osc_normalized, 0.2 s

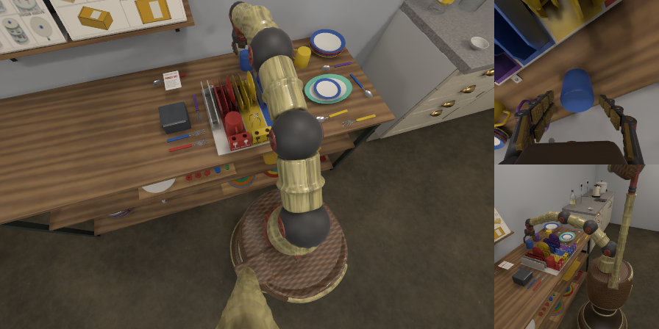R 893 -248 94, 32 -25 -91, 62 78 0, 91. Base. Camera 34 163 837, 36 -18 -92, -44 -90 0

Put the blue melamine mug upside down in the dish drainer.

[0.028, -0.019, -0.091, -0.008, 0.004, 0.022, -0.38, 0.000, 0.000, 0.000]
